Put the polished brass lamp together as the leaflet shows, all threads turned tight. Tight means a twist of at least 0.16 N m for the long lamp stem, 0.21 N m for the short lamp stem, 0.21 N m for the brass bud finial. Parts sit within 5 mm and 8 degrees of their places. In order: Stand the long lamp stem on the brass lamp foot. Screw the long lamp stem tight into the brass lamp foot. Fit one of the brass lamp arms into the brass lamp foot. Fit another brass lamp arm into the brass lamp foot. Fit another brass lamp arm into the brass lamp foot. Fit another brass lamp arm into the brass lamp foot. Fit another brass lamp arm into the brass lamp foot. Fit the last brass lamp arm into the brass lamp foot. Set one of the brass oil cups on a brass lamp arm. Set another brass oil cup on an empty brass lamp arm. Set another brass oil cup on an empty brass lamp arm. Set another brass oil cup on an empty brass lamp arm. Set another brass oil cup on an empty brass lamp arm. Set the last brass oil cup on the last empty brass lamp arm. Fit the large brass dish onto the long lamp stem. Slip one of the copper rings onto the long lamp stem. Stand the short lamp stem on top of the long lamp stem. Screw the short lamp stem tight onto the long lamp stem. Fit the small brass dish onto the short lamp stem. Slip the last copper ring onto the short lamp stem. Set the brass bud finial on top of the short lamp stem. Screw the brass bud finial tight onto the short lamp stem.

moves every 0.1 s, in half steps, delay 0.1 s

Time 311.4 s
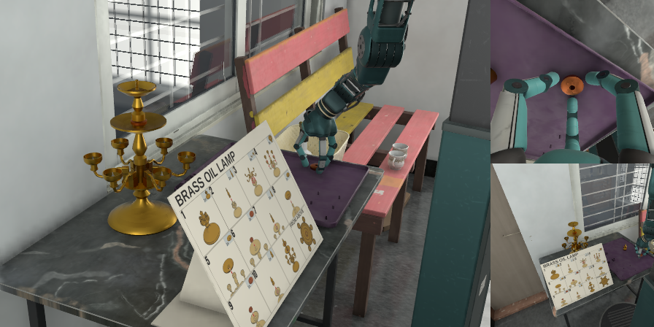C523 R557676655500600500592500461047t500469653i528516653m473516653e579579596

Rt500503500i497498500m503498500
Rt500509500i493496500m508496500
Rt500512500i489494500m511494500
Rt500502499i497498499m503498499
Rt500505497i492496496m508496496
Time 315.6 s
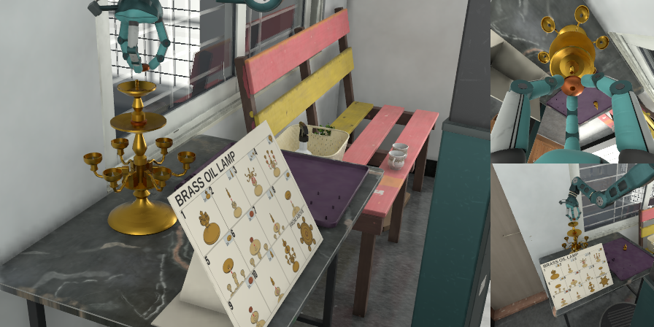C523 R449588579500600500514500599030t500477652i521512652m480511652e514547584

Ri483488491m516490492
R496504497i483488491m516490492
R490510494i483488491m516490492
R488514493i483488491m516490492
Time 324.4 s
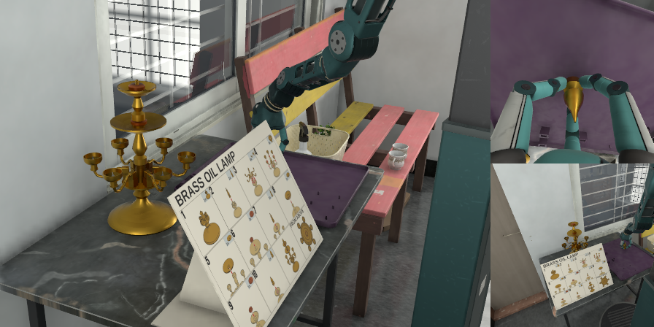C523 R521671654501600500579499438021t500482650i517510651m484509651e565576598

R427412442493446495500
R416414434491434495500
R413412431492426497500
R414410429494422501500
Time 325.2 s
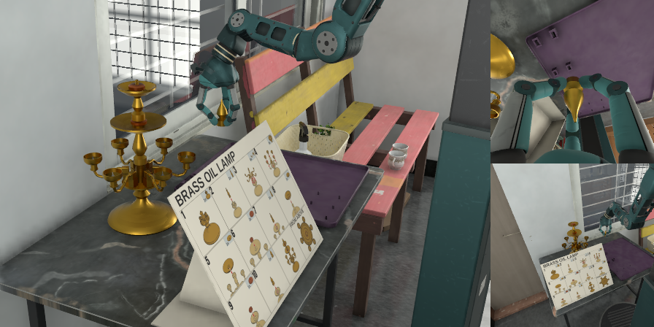C523 R489633626507600497594494534021t500482650i517510651m484509651e555575593

R427406420494420501500
R429404419496422500500
R433402419496424500500
R435402418498428501500t500527483m536481470
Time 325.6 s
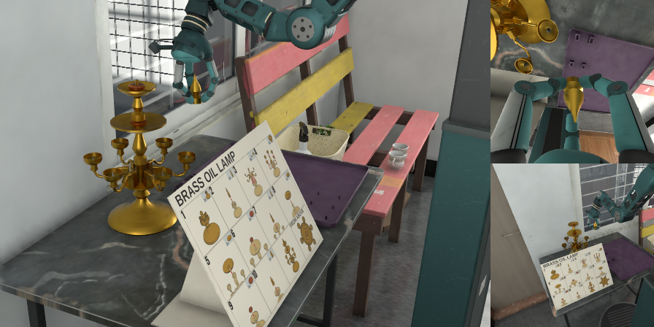C523 R474613609508600500560495580021t500482650i517510651m484509651e540568593

R434404416497440504500m536481470
R431408414497452504500m536481470
R427416415496464506500i463479468m536481470
R427428420495476509500m536481470
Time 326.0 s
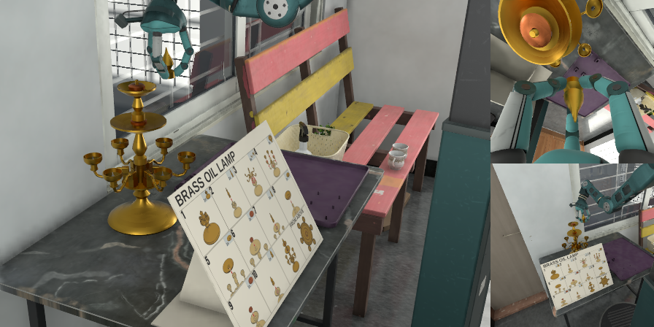C523 R459593591505600502523497597021t500482650i517510651m484509651e523556590

R444464441497488508500m536481470
R464498462498494505500m536481470
R485510483497498504500m536481470
Rm536481470
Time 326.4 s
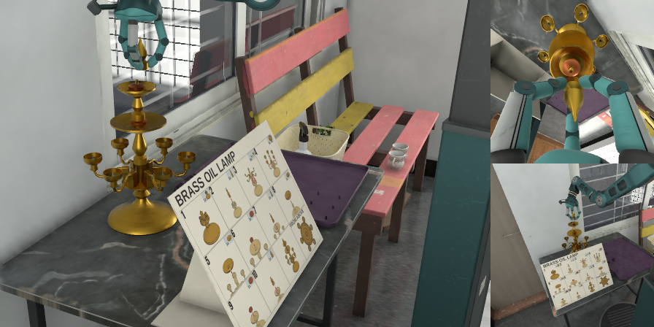C523 R449588579501600501514499599021t500482650i517510651m484509651e514546584

R501500502m536481471
Rm536482471
R500500500m536482471
R496506497501500502500t500526484m536482471
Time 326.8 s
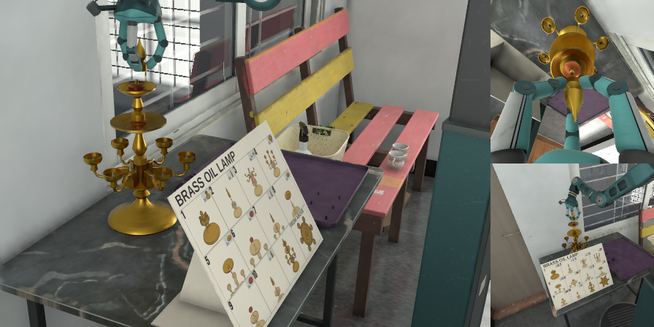C523 R448588579500600500514500599021t500482650i517510651m484509651e514547584

R491514495m536482471
R491518495m536482471
R494516496i463479468m536482471
R496514497m536482471
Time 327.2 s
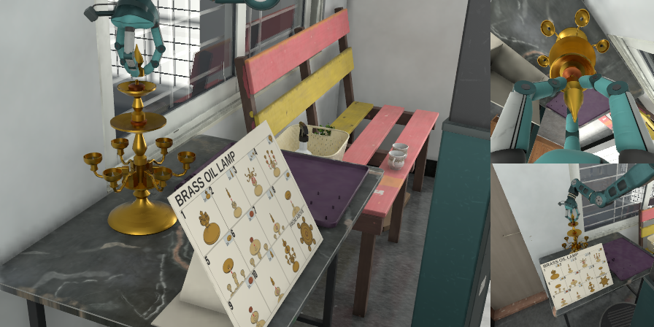C523 R447591578500600500514500599021t500482650i517510651m484509651e513546584

R499510498m536482471
R502508499m536482471
R502506499m536482471
R501506502m536482471
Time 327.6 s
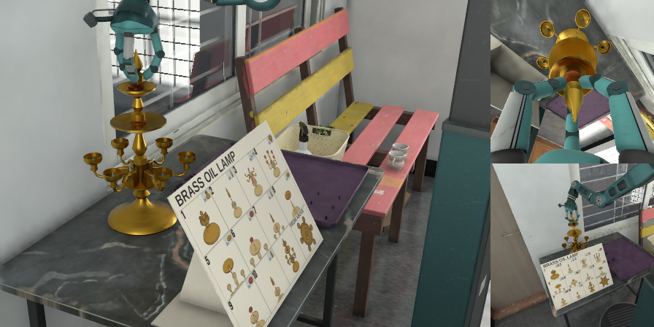C523 R447594578500600500514500599021t500482650i517510651m484509651e513547583

R501506502502500499500m536482471
R501504502i463479468m536482471
Ri463479468m536482471
Rm536482471
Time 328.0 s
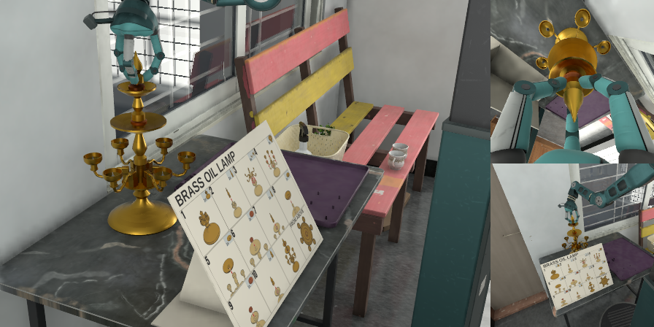C523 R447594578500600501514499599021t500482650i517510651m484509651e513547583

Ri463479468m536482471
R501504502500508500500i463479468m536483471
R501504502500548500500i463479468m536483471
R501504502500592500500i463479468m536483471
R501504502500616500500i463479468m536483471
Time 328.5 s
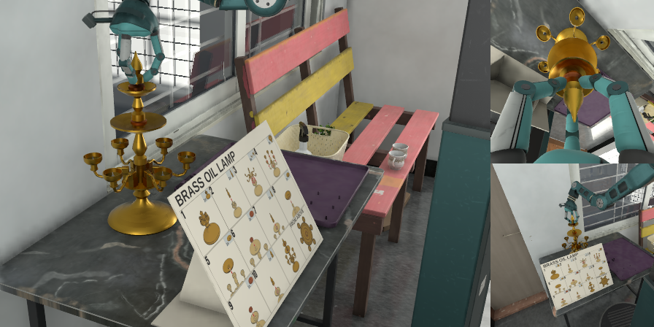C523 R447594578500600501537499593021t500482650i517510651m484509650e515549583

R501504502500620500500i463479468m536483471
R504504503500620500500i463479468m536483471
R504504503501612502500i463479468m536483471
R503504501501572502500m536483472
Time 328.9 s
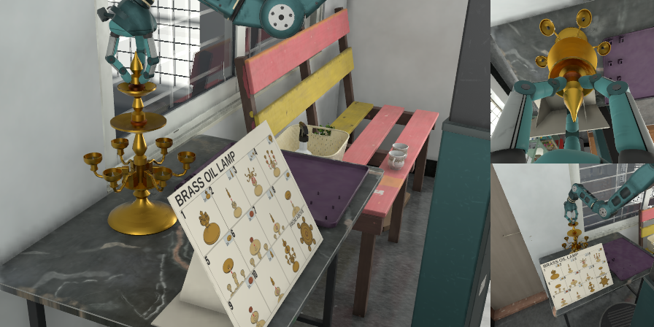C523 R446594578501600501595499532021t500482650i517510651m484509650e523559578

Rm536483471
R503504501500506500500t501526484i463479468m536483471
Rm536483472
Rt501526484i463479468m536483472
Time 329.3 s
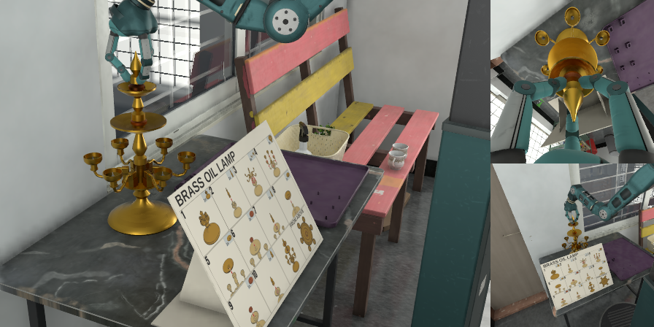C523 R446594578500600500599500511021t500482650i517510651m484509650e525561575

Rt500520489i470483478m529486480
Rt500507497i489494495m511495495
R501502502502498499500t500499500i500500501m500500501
Rt500499500i501500500m499500500
R501504502499494498500t500499500i501501500m499500500
R501502502499470498500t500499499i501501499m499501499
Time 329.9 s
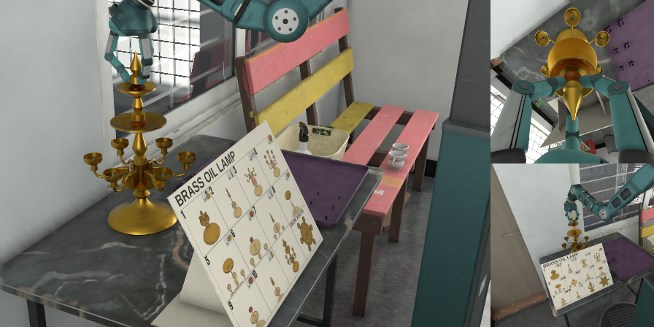C523 R446594578500600501599499511026t500480651i519511652m482510652e525561575

R501498502500440500500t500498499i502501499m498501499
R501496502500412500500
R500496500500392500500t500498500
R500496500498382501500t500499500
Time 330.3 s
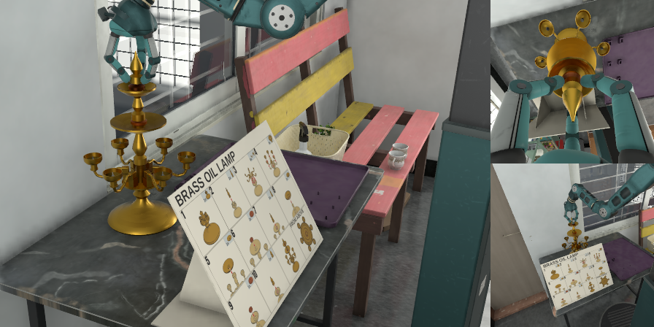C523 R447594578501600502587498550030t500477650i521512651m480511651e523559578

R498498501498380501500
R498498501500382500500t500499501i501501501m499501501
R498500501499384498500t500498501i502501501m498501501
R500498500497400499500t500497502m497501502
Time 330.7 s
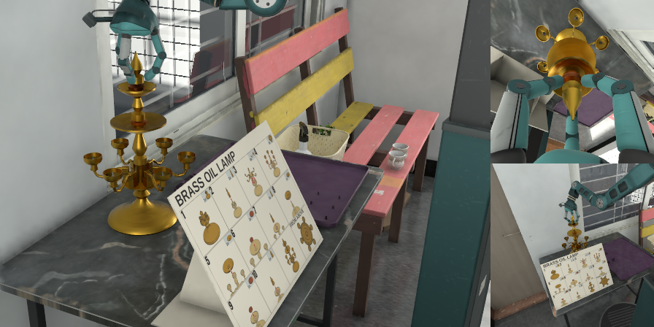C523 R446594578499600502517498599032t500476650i521512651m480512651e514547583

R499498498497420499500
R499500498500440500500i501501501
R502498499500468500500
hold
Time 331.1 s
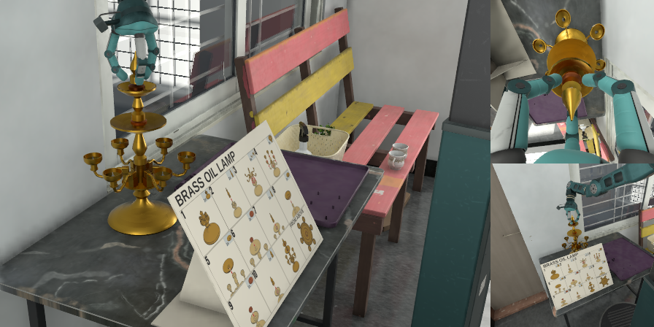C523 R446594578499600500456499590037t500473652i523513652m477513652e504529583

hold
hold
Rt500504500i496497500m504498500
Rt500505500i495497500
Rt500505500i495497500m505497500
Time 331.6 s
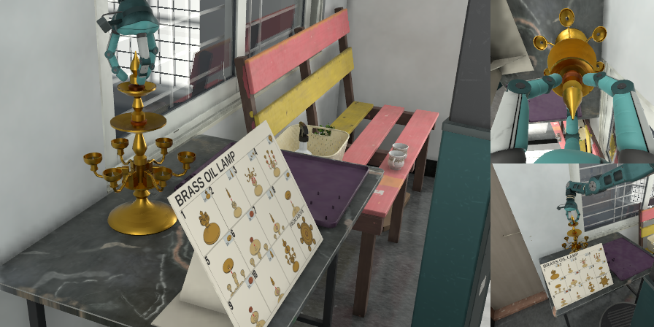C523 R446594578499600500452499588036t500474652i523513653m477513653e503528583

R500500500500506500500t500505500i495497500m505497500
R500500500500530500500t500505500i495497500m505497500
R500500500500558500500t500504498i494496497m506497497
R501502502500588500500t500508495i488493493m512493493
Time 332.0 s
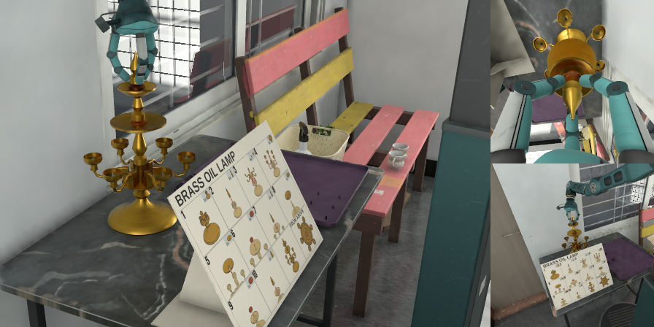C523 R446594578499600500461499592026t500479653i518511654m481511653e505532583

R500502500500610500500t500513493i483490490m517490490
R502500499500618500500i484491491m516491491
R502498499500618500500t500512495
R502498499500618500500
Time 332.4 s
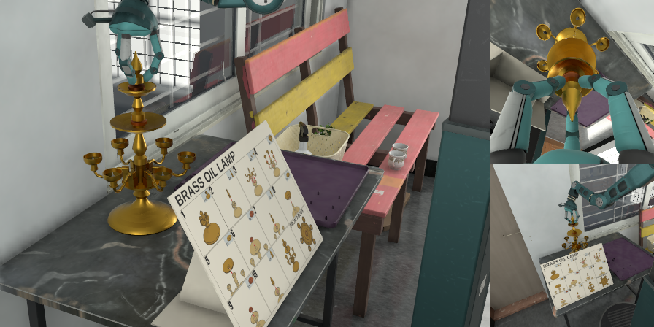C523 R446594578500600501534499594023t500480652i517510652m483510652e516550582

R501498497501618502500i485491492
R501498497501610502500
R499498498501592502500
R499498498501556502500
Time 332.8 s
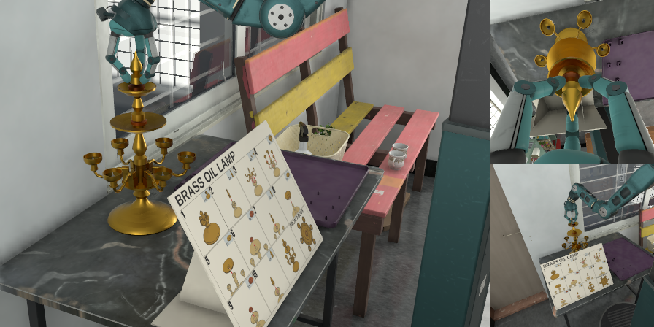C523 R446594578501600501593499536023t500480652i517510652m483510652e524560577

hold
hold
hold
Rt500506497i492495496m508495496
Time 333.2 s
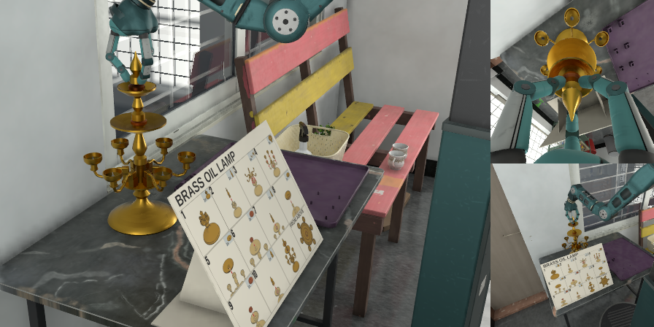C523 R446594578500600501599500512023t500480652i517510652m483510652e525561575

Rt500499500i499500500m501500500
Ri501500500m499500500
R500498500500494500500t500499500i501501500m499501500
R500500500499470498500t500498500i501501500m498501500
R500500500499442498500t500497500i502501500
R501500502500412500500t500495500i504502499m496502500
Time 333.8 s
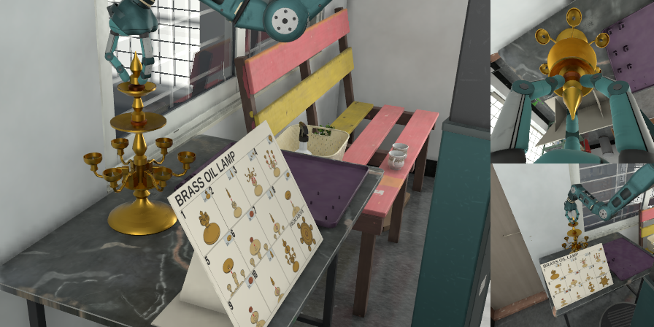C523 R446594578501600501598499521029t500478652i520511653m481511653e524560576

R501500502500392500500t500497500
R499500503500384500500t500498500
R499500503499380498500i501501500
R501500502499380498500
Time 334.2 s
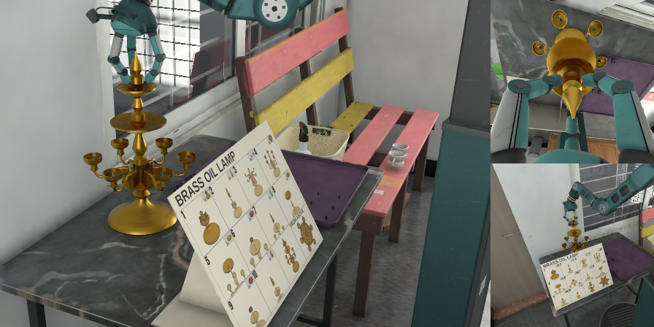C523 R446594578500600502557498582037t500473652i523513652m477513653e519554581

R500500500497384499500
R499500498497402499500
R499498498498422501500
R500498500500440500500
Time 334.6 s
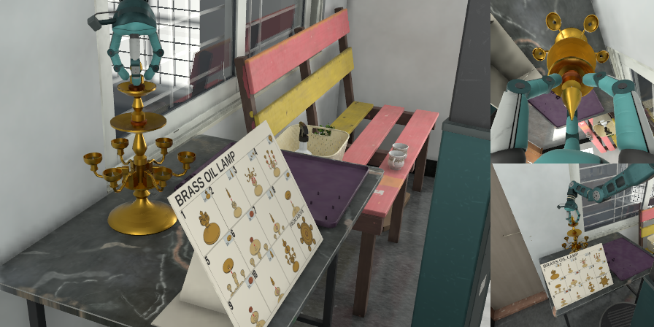C523 R446594578499600501478499598037t500473652i523514652m477513653e508538584

R502498499500468500500
R502500499500490500500
hold
hold
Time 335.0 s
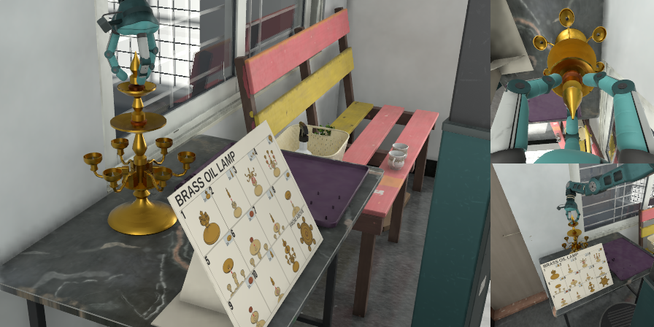C523 R446594578499600500452499588037t500473652i523514652m477513653e503528583

Rt500504500i497498500m504498500
R500500500500502500500t500509500i492496500
Rt500504500i492495500m505497500
R500500500500506500500t500504500i496498500m505497500
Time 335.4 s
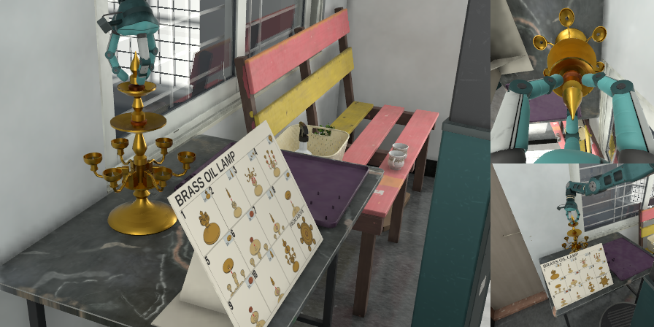C523 R446594578499600500452499588031t500477652i521512652m479512653e503528583

R499500503500530500500t500499500i501500500m505497500
R499500503500558500500t500505498i494497497m505497497
R501500502500588500500t500510496i488493494m510494494
R500500500500610500500t500516493i483490491m514492491
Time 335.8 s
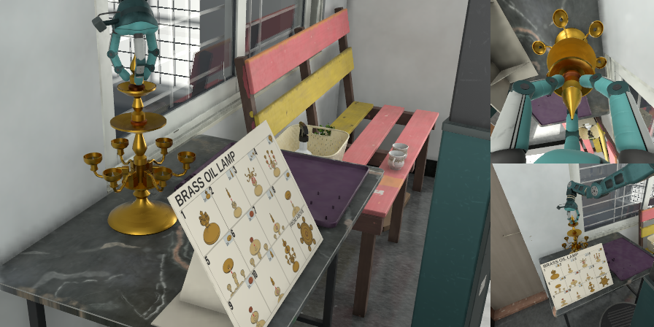C523 R446594578499600501473499596026t500477653i518511652m482510653e507536584

R500500500500618500500t500514494i486491493m513492493
R502500499500618500500t500514494i485491492m514491492
R502498499501618502500i486491492
R502498499501618502500i486491492
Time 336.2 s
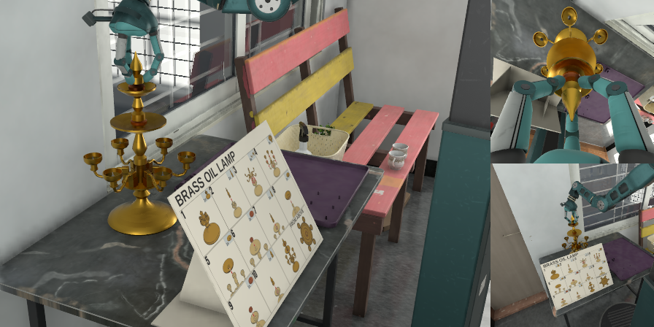C523 R446594578501600501554499584023t500479652i516509652m483510652e518553582

R499498498500610500500i486491492m514491492
R499498498500592500500
R499498498501556502500
Ri486490492m514491492
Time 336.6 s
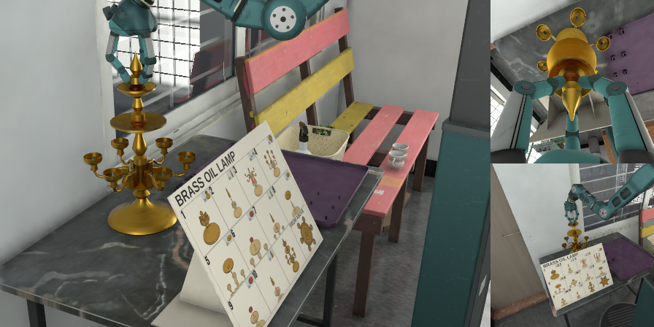C523 R446594578501600500598499520023t500480652i516510652m483510652e524560576

Ri486490492m514491492
Ri486490492m514491492
Rt500510496i489492495m511493495
Rt500503499i496497499m504498499
Rt500499500i501500500m499500500
R500498500499498498500t500499500
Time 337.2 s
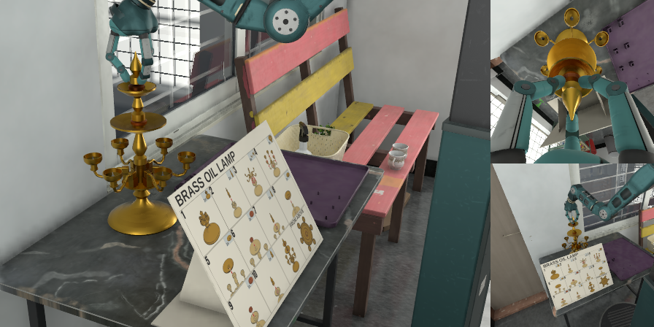C523 R446594578500600501599500511024t500479652i517510652m482510652e525561575

R500500500499492498500t500498499i501501499m499501499
R500500500500470500500t500498499i501501499m498501499
R500500500500442500500t500496500i504503500m496502500
R501500502500412500500i505503500
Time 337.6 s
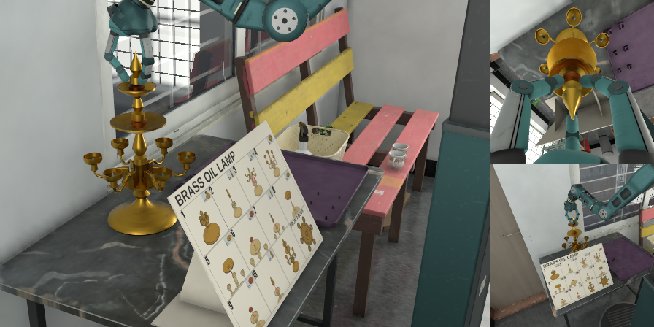C523 R446594578501600501598499521029t500477652i519511652m480511652e525560576

R501500502499392498500
R501502502499384498500i502501500
R500500500500380500500t500499500
R498500501498380501500
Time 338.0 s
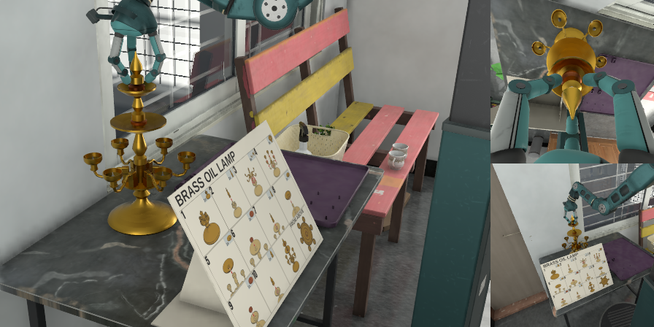C523 R447594578500600502557498582037t500474652i524514652m477513652e519554581

R497498499497384499500
R500498500499402498500
R500498500500420500500
R502500499500440500500
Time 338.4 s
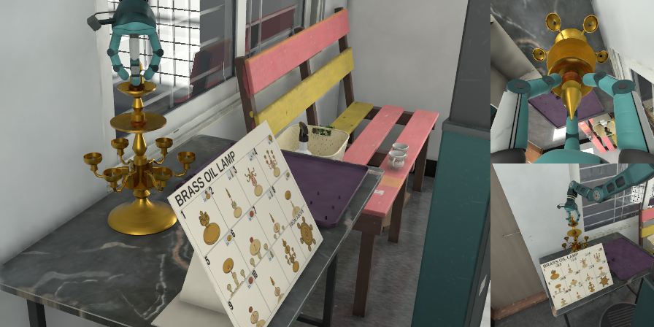C523 R446594578499600501478499598037t500473652i524514652m477513652e508538584

R502498499500468500500
hold
R500500500
hold
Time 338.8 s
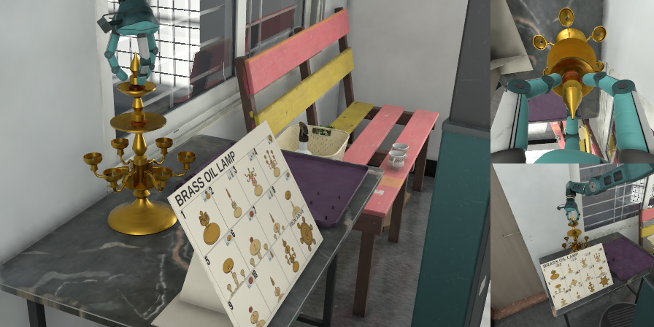C523 R446594578499600501452499588038t500473652i524514652m477513652e503528583

hold
Rt500501500i499500500m501499500
Rt500507500i494497500m504498500
R500500500500502500500t500510500i491495500
R500500500500506500500t500505500i496498500m504498500
R498500501500530500500t500499500i496498500m504498500
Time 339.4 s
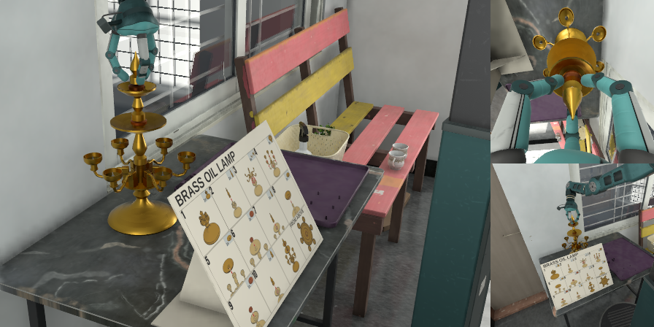C523 R446594578499600501453499588029t500478653i519511652m480512652e504529583

R499500503500558500500t500503499i497498499m503498499
R501502502500588500500t500509497i491495496m508495496
R500502500500608500500t500515494i487492493m513492493
R500500500500618500500t500516493i485491492m515491492
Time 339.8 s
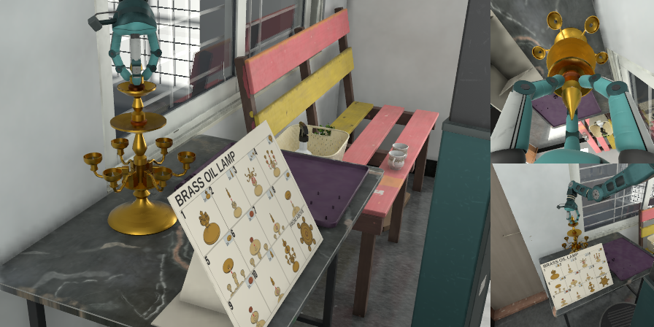C523 R446594578500600502491498600025t500478653i517510652m482511652e510541583

R500500500500620500500
R500500500501618502500
R500500500501616502500t500514494i485491492
R500498500501610502500
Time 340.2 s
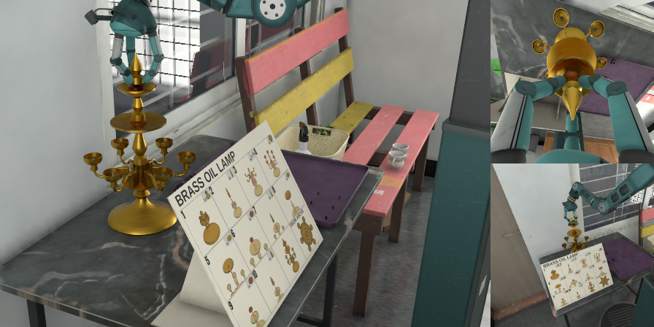C523 R446594578501600501571498570024t500480652i517510652m482510652e520556580

R500498500501594502500
R500498500501556502500
hold
R500498500500502500500t500512495i488491493m511492494
